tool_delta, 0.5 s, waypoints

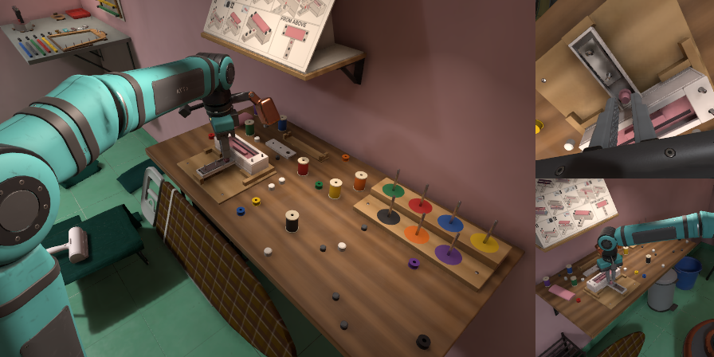R -131 528 772, 2 100 1, -31 0 95, 17. Camera 588, -2 63 78, 100 3 0

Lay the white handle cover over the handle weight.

R494504464505468530533
